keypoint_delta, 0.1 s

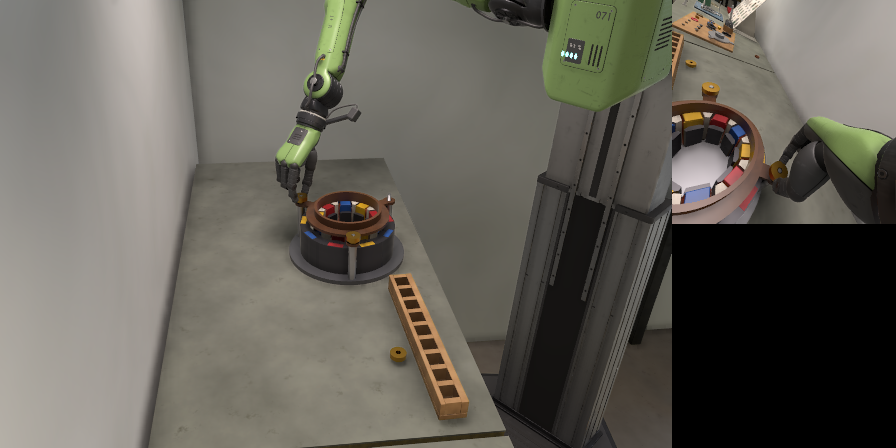R -65 611 1174, 1 100 -1, -58 0 -81, 11, tips 14 30 124, 17 66 126, 6 45 71, -10 42 63. Base. Camera 725, 1 50 86, 100 -2 0

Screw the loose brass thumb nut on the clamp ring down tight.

R501500499494500492507500510t501497500i498502500m500500500r500500500
